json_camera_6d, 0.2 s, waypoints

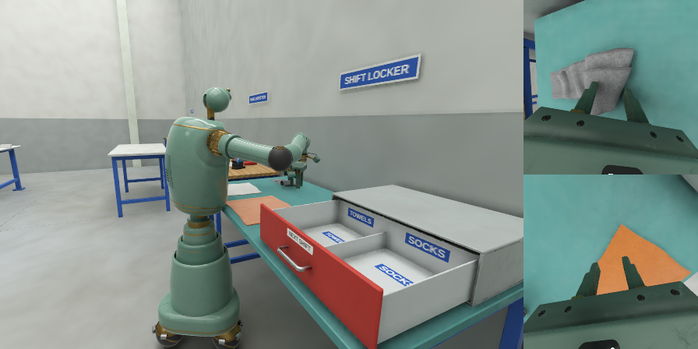R 184 51 1232, 0 98 21, -37 19 -91, 40. L 200 46 1748, 12 71 69, 21 66 -72, 46. Base. Camera 1265, 1 -98 -21
{"right": {"position": [0.184, 0.051, 1.232], "rotation": [0.929, 0.079, -0.363, -0.371, 0.189, -0.909], "gripper": 0.040}, "left": {"position": [0.200, 0.046, 1.748], "rotation": [0.970, -0.232, 0.074, 0.213, 0.661, -0.720], "gripper": 0.046}, "base": [0.000, 0.000, 0.000]}

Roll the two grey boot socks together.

{"right": {"position": [0.183, 0.050, 1.232], "rotation": [0.928, 0.064, -0.366, -0.371, 0.194, -0.908], "gripper": 0.040}, "left": {"position": [0.200, 0.061, 1.752], "rotation": [0.970, -0.232, 0.071, 0.210, 0.661, -0.720], "gripper": 0.005}, "base": [0.000, 0.001, 0.000]}
